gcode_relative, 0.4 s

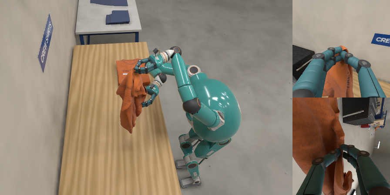R 505 118 1217, 62 77 -14, -78 62 -1, 0, tips 0 -7 147, 12 6 148, -12 6 148. L 544 131 1504, 93 33 -13, 34 -94 1, 0, tips 0 5 146, 12 -6 147, -12 -3 146. Base. Camera 664 1175 2375, -12 -69 -72, -99 14 3

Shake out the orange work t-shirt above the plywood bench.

T1 G91 G1 X0.4 Y-2.3 Z4.9 A-1.5 B-1.5 C-0.5 S0.0
T1 M100 (thumb) 0.0 28.3 -19.5
T1 M100 (index) 0.0 -22.6 -13.7
T1 M100 (middle) 0.0 -22.5 -13.7
T2 G91 G1 X-1.0 Y3.9 Z-1.3 A0.0 B0.1 C-0.5 S0.3
